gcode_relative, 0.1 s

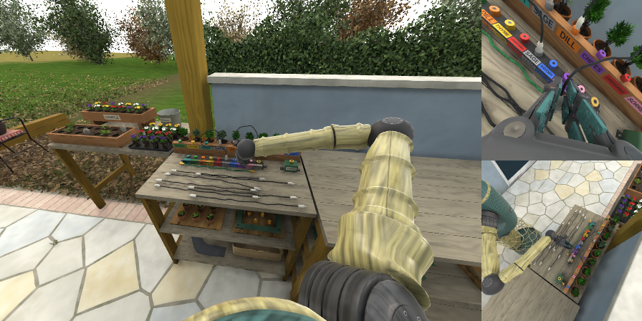R 724 -498 97, 61 -35 -71, -32 -93 18, 12. Base. Head -36 35. Camera 121 -52 615, 66 -48 -57, -59 -81 0

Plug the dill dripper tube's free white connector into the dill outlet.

G91 G1 X16.4 Y17.1 Z2.1 A-1.2 B-3.5 C-1.6 S0.0
